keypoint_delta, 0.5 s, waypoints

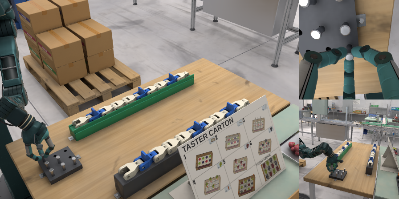R -448 861 828, -1 100 0, -100 -1 2, 10, tips 0 -13 152, 12 7 153, -12 7 152. Base. Camera 921, -2 59 81, 100 4 0

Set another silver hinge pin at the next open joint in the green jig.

R526456547497497473518498470t500509496i487492492m510494494
